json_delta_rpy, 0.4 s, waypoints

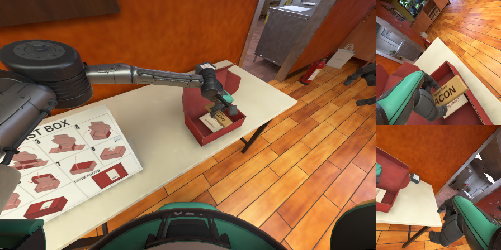R 397 -467 1130, 31 2 -95, 95 10 31, 32, tips 15 15 125, 15 79 125, 6 44 74, -10 40 66, -22 39 60. L 496 -135 942, 13 10 -99, -55 84 1, 26, tips 15 -17 124, 15 -71 125, 6 -45 63, -10 -43 56, -22 -42 51. Base. Head 0 48. Camera 109 -1 1347, 62 0 -79, 0 -100 0

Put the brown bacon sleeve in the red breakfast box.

{"right": {"position": {"x": 0.0, "y": 0.4, "z": -0.2}, "thumb": {"thumb_x": -0.1, "thumb_y": -0.1, "thumb_z": 0.0}, "index": {"index_x": 0.2, "index_y": -0.4, "index_z": -0.2}, "middle": {"middle_x": 0.0, "middle_y": 0.0, "middle_z": 0.1}, "ring": {"ring_x": 0.0, "ring_y": -0.1, "ring_z": 0.0}, "little": {"little_x": 0.2, "little_y": 0.0, "little_z": 0.0}}, "left": {"position": {"x": 23.5, "y": 20.8, "z": -30.3}, "rotation": {"roll": -0.3, "pitch": -0.4, "yaw": 0.2}, "grip": 0.12, "thumb": {"thumb_x": 1.0, "thumb_y": -17.6, "thumb_z": -3.0}, "index": {"index_x": 2.1, "index_y": 16.3, "index_z": -3.9}, "middle": {"middle_x": 0.0, "middle_y": 0.2, "middle_z": 0.6}, "ring": {"ring_x": -0.5, "ring_y": -0.5, "ring_z": -0.6}, "little": {"little_x": 0.4, "little_y": 0.1, "little_z": 0.0}}, "base": {"forward": 0.1, "left": -0.1, "turn_left": 0.0}}
